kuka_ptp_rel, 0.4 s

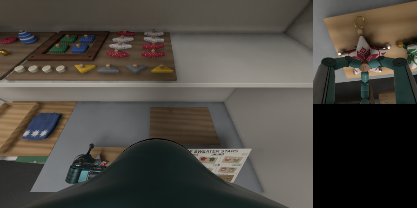R joints -85 8 100 -21 -74 -147, 151 396 67, -1 0 -100, -62 -78 0, 21, tips 0 -19 135, 16 9 135, -16 9 135. Torso joints 749. Base. Camera 101 0 833, 56 0 -83, 1 -100 0

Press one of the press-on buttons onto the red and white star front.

PTP_REL {A1 -0.13, A2 0.07, A3 -2.45, A4 -0.66, A5 1.63, A6 1.07}
GRIP(5.9)
